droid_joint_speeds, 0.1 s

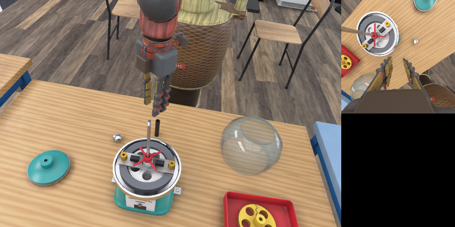R joints -1 15 34 91 0 39 31, 592 8 955, 1 0 -100, -51 -86 -1, 36. Torso joints 262. Base. Camera 1051 134 1422, -68 -11 -73, -26 96 9

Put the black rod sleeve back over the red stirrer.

[0.01, 0.01, 0.31, 0.26, 0.01, -0.59, -0.20, 0.73, 0.000, 0.000, 0.000, 0.00]
